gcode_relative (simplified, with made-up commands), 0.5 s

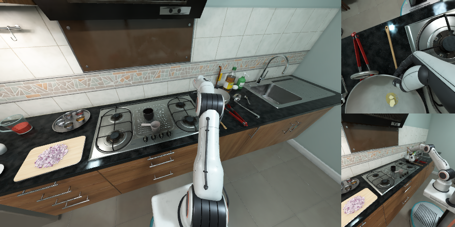R 701 -445 54, 37 -75 -56, -54 32 -78, 6, tips 21 57 177, 30 82 179, 6 85 178, -18 83 172, -39 77 155. Base. Head -16 42. Camera 23 132 679, 71 -21 -67, -28 -96 0

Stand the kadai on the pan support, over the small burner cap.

G91 G1 X0.0 Y0.0 Z0.0 A0.0 B0.0 C0.0 S0.0
M100 (thumb) 2.4 22.0 -9.3
M100 (index) -1.1 -15.1 -5.6
M100 (middle) 0.4 -7.2 -3.1
M100 (ring) 0.0 -2.1 -0.5
M100 (little) -0.2 3.2 0.0
